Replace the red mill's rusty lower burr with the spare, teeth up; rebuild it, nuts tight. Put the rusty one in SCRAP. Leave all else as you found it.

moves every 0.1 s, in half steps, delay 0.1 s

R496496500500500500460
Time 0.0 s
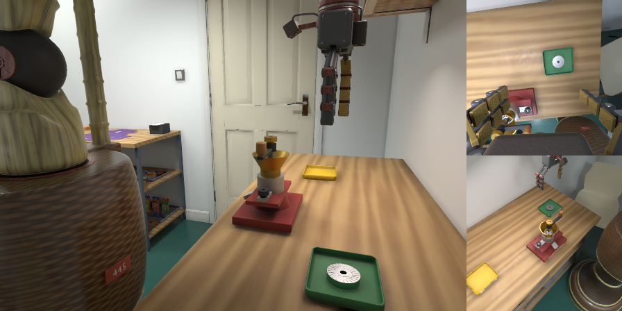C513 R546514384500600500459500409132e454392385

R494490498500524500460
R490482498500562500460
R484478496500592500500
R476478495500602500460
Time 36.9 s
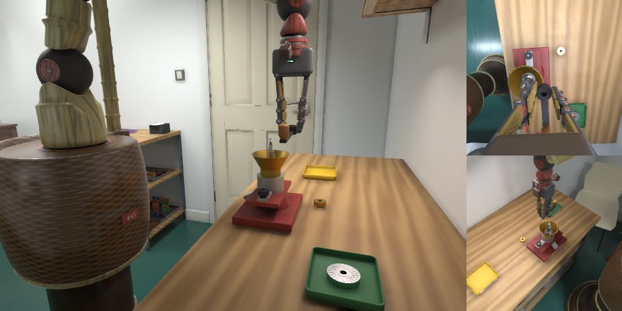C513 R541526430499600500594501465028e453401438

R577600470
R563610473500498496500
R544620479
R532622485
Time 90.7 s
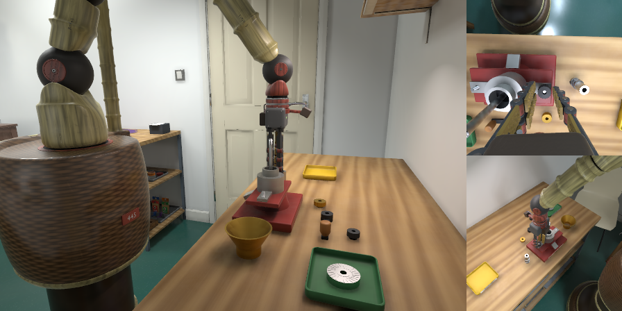C513 R530558454501600500556500583034e459410449

R498496498500626500500
R498496500500628500500
R498496500500628500500
R496496500500628500500
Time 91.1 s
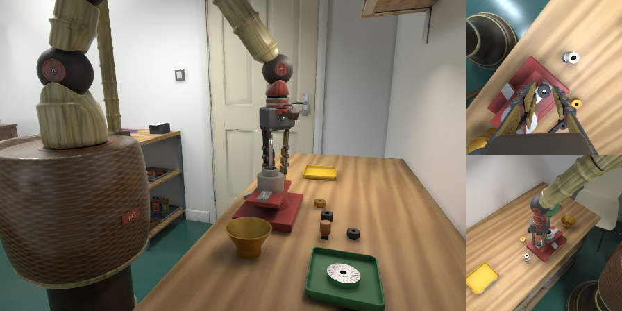C513 R530558454500600500598500520034e459410449

R496496498500630500500
R498498498500630500500
R498498498500628500500
R498496500500628500500
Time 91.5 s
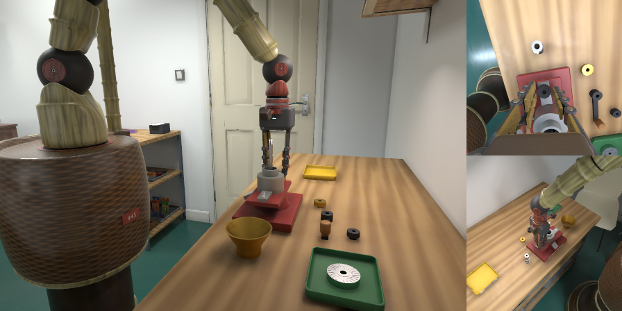C513 R530558454500600500569500428034e460410449

R496496500500628498500
R496496500500628498500
R496496500500628500500
R498496500500628500500
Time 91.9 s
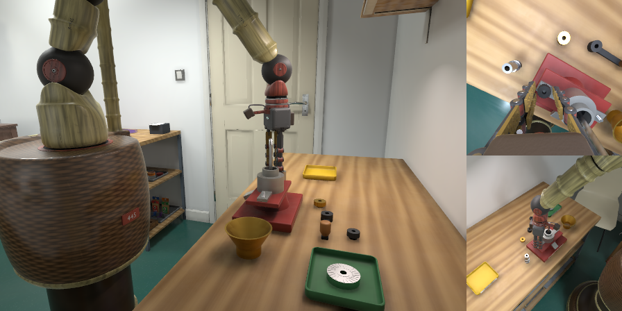C513 R530558454501600500498500400034e459410449

R498496498500628500500
R498498498500628500500
R498496498502628500500
R498496500500628500500
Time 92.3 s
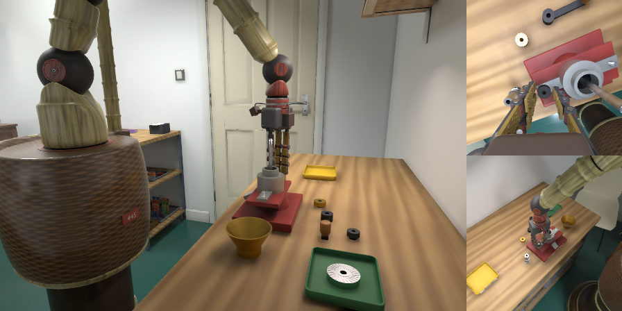C513 R530558454500600500421500439034e460410449

R496496500500620498480
R496496500500580498500
hold
R498496498500506500500
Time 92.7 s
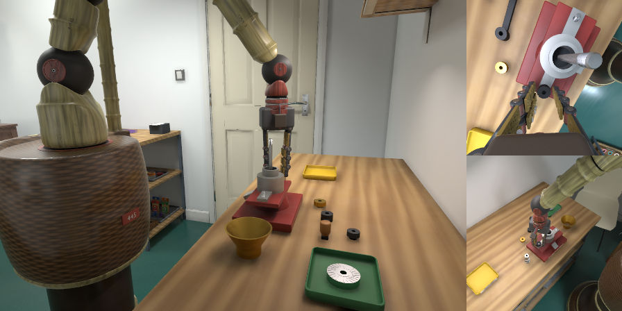C513 R530558454501600500400501493034e459410449

hold
hold
R498496500
hold
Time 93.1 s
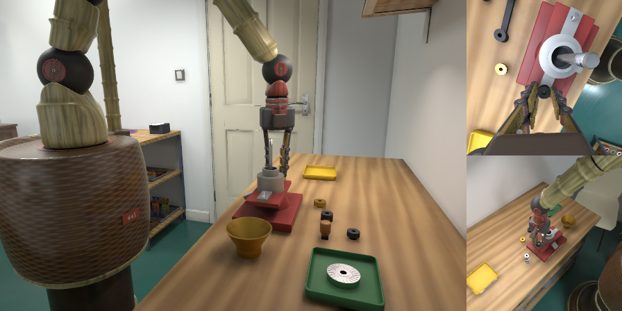C513 R530558454501600500400501493025e459410449

hold
hold
R498496500500492500500
R498496500500450500500
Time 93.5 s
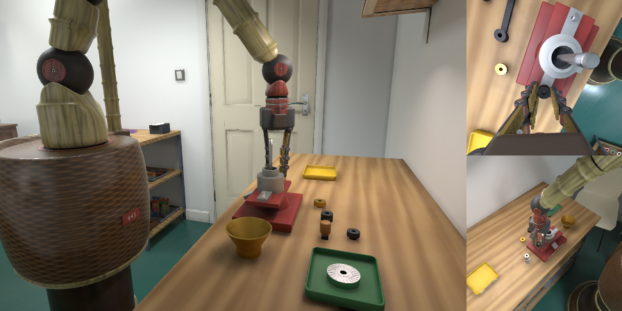C513 R530558454500600500401500488024e459410449

R498496500500404500500
R498496500500378500500
R498496500500372500500
R496496500500372500500
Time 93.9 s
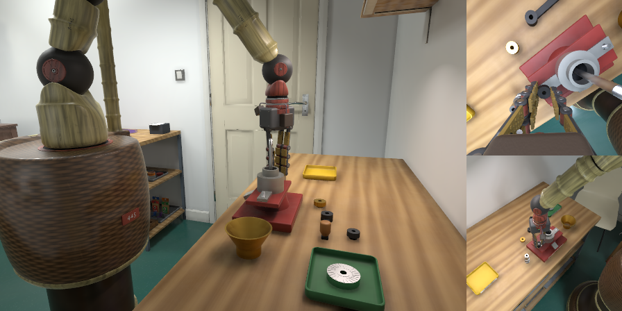C513 R530558454501600500433500425024e459410449

R496496500500372500500
R496496500500372500500
R496496500500370500500
R496496500500370500500
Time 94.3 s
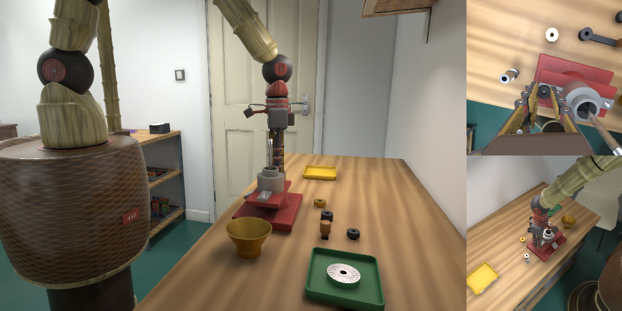C513 R530558454501600500517500401024e459410449

R496496498500372500500
R496496498500372500500
R496496498498372500500
R496496498498370500500
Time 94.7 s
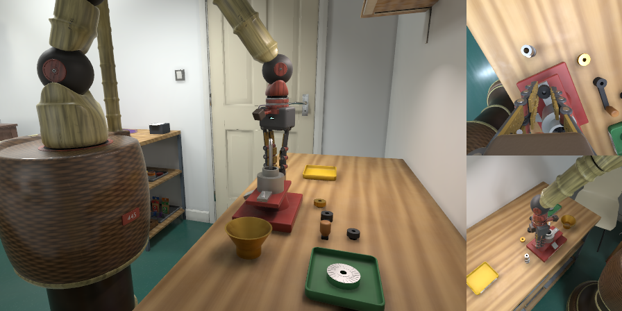C513 R530557454501600500592500462024e459410449

R496496498500370500500
R496496498500372500500
R496496498500372500500
R496496498498372500500
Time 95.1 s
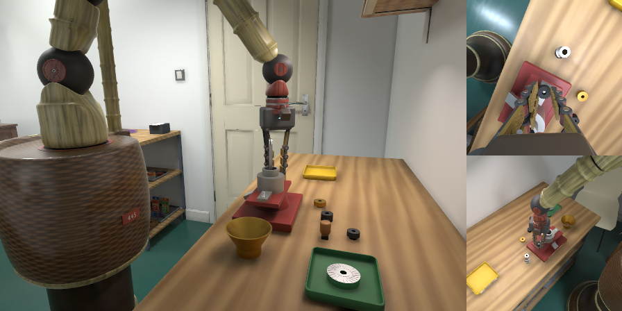C513 R530557454500600501592500538024e459410449

R498496498498372498500
R498496498500372500500
R498496498500378500500
R498496498500420500500
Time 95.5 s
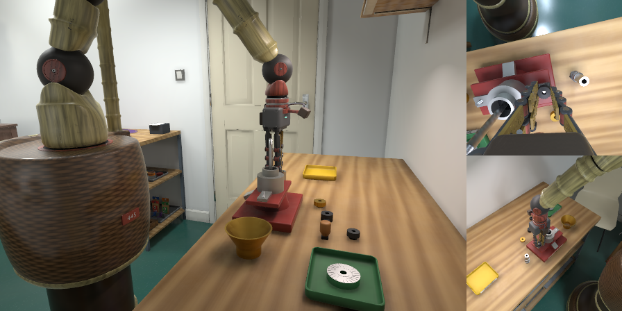C513 R530557454500600500529500596024e459410449

hold
R498496498500494498500
hold
hold
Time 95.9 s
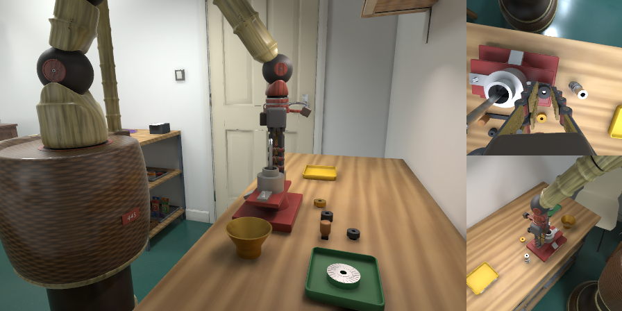C513 R530557454500600500515500599024e459410449

R498496498500500500510
hold
hold
hold
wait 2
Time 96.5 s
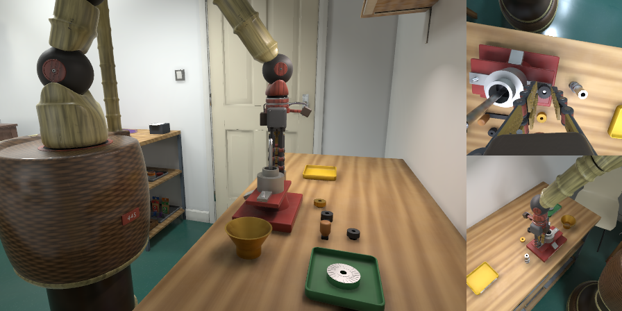C513 R530557454500600500515500599034e459410448

R498496500500528500500
R498496500500576500500
R498496500500612500500
R496496498500626500500
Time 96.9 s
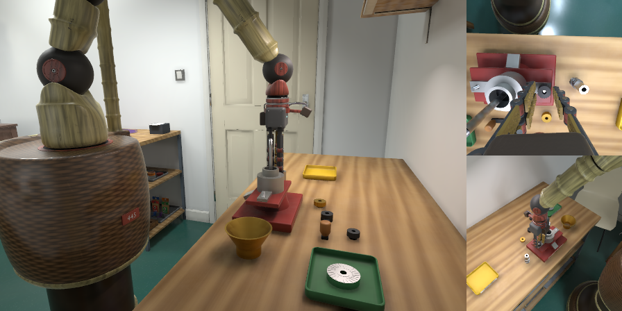C513 R530557454500600500555500583034e459410449

R496496498500628500500
R498496500500628500500
R498498500500628500500
R498498500500628500500
